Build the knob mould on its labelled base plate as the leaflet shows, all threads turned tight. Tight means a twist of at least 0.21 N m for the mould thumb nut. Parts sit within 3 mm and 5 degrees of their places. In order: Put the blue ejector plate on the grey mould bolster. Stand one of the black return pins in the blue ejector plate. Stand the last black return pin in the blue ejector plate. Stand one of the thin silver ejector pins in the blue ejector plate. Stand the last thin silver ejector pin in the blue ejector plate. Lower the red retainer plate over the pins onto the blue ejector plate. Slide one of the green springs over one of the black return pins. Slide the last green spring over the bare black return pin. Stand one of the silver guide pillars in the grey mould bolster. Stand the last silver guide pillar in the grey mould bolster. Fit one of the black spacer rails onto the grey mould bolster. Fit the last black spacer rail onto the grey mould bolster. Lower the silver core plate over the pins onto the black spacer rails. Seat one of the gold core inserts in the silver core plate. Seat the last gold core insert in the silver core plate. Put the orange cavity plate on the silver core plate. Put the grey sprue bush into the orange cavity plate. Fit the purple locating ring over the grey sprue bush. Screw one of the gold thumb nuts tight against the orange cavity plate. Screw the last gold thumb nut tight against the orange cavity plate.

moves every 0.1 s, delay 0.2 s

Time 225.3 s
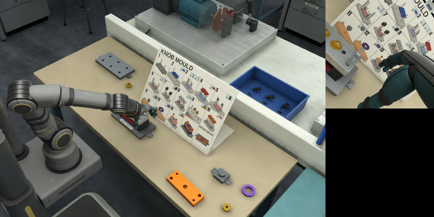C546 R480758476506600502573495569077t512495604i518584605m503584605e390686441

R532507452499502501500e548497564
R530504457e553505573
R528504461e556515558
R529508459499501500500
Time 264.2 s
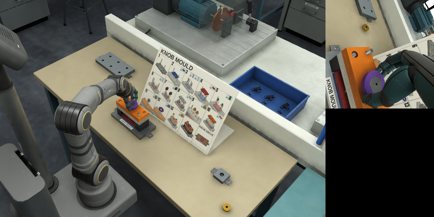C546 R462760508512599493528504596043t512508604i518564605m504564605e431684416

hold
R501501499
R502501499
hold
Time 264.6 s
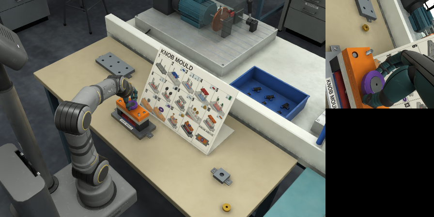C546 R462760508512599493528504596043t512508605i517563605m504564605e431684416

R502501500
hold
R501501500
hold
Rt502516498m499494499
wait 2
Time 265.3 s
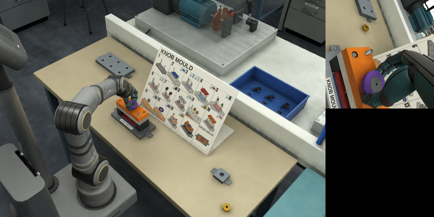C546 R462760508512599493528504596043t512508605i518563605m504564605e431684416

R501501500500501501500
R502501500501501503500
R502501500501500504500
R502503500
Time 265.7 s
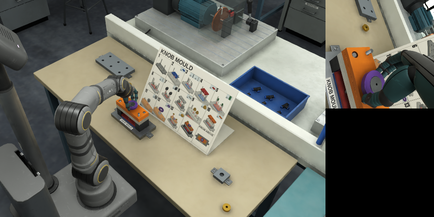C546 R462760508511599493529504596043t513508604i517563605m503563605e431684416

R501503500500500501500
hold
R501500500
Rt499515498
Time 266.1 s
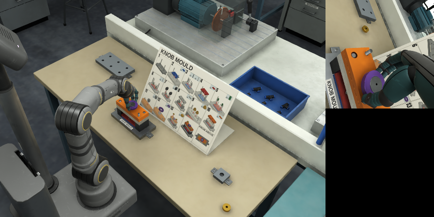C546 R462760508508599494529503596043t513508604i517563605m503563605e431684416

hold
hold
hold
hold
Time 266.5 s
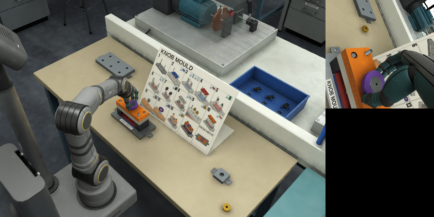C546 R462760508508599494529503596043t513508604i517563605m503563605e431684416

R501500500t500510499i500495499m501496499
R501499500t500502500i500499500m500499500
Rt500499500i500501500m500501500
R501497500t500499500i500502500m500502500
R501490500t500498500i500502500m500502500
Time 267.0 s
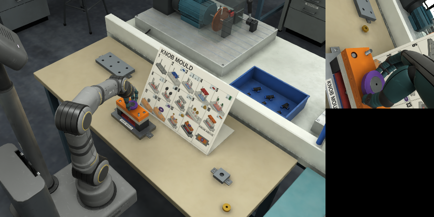C546 R462760508508599494529504596044t513507604i518564605m503564605e431684416

R501483502t500498500i500503500m500503500
R500483512501500501500t500494500i500509500m500509500
R499488524501500502500t500496500i500509500m500509500
R501498541501500502500t500499500
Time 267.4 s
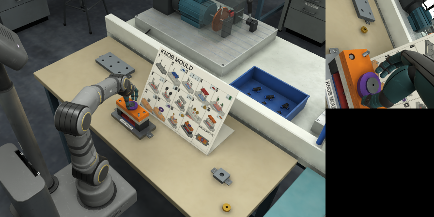C546 R462756509508599494529504596049t513505604i518567605m503567605e431684415

R504506553501500502500
R508513559502499502500t500502500
R509517561502499502500
R508520560503499502500
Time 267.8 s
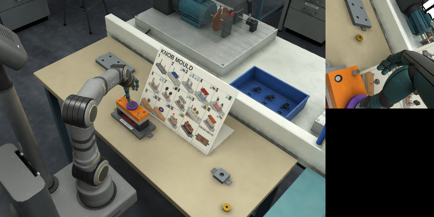C546 R462756524506600495529504596060t513502604i518575605m503575605e438685431

R504522560
R497524558503500501500
R488526555502500502500
R478526548503500502500
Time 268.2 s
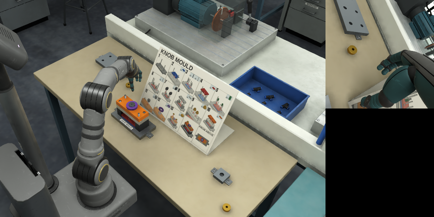C546 R464763546503600496528503596059t513503604i518575605m503575605e444693450

R473525539
R475525530503500501500
R482524522502500502500
R491520513
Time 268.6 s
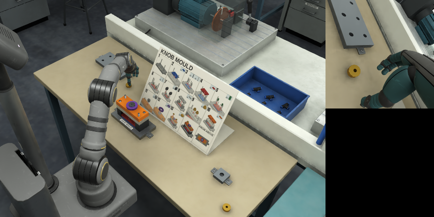C546 R457772563501600498528501596059t513503604i518575605m503575605e443703464

R497513505
hold
hold
hold
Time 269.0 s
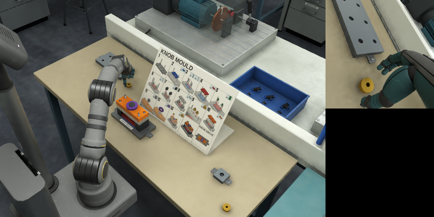C546 R453779567500600499528501596059t513503604i518575605m503575605e443707467

R501505500501499500500t500504500i500497500m500497500
R502510500t500506500i500495500m500495500
R502516500t500506500i500495500
R501515500t500506500i500495500m500495500
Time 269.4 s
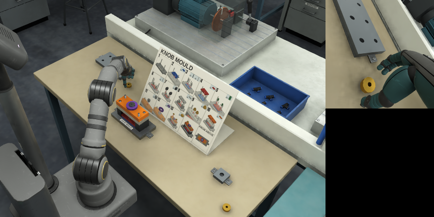C546 R453780568500600500527500596056t513505604i518574605m503574605e443707468

R500511499t500505500i500495500m500495500
Rt500505500i500495500m500495500
R501501499t500504500i500495500m500495500
Rt500504500i500495500m500495500
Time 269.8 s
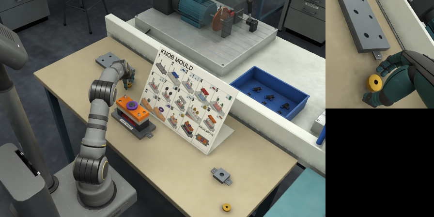C546 R453785568500600500527500596045t513511604i518568605m503568605e443709469

Rt500504500i500495500m500495500
Rt500504500i500495500m500495500
Rt500504500i500495500m500495500
Ri500495500m500495500
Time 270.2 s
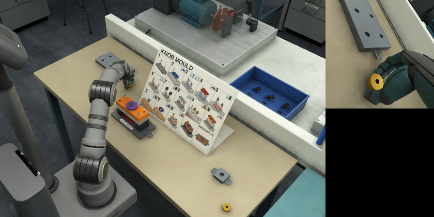C546 R453786568500600500527500596033t513516604i517562605m503562605e443709469

Rt500504500i500495500m500495500
Ri501500500m500495500
Rt500499500i500501500m500495500
R501497499t500504499i500496499m500499499
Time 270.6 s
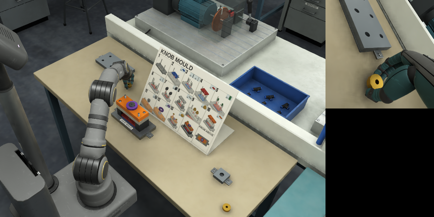C546 R453786568500600500527500596026t513519604i518557606m503556605e443709469

R501487494500499500500t500509498i499493498m501498498
R501475487500497500500t500508499i500495499m501500499
R501463474500494500500m500498499
R501457462500492500500t501508498i500495499
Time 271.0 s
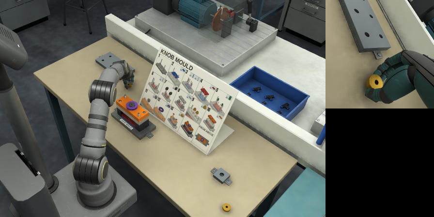C546 R453783567500600500526500597024t513519604i518556605m503555605e443706467

R502456452500490500500t501509498i500494499m500497499
R502457447499489500500t501511498i499493499m500496499
R502460445499488500500t501511498i499492498
R501463444499488500500t501513497i499491497
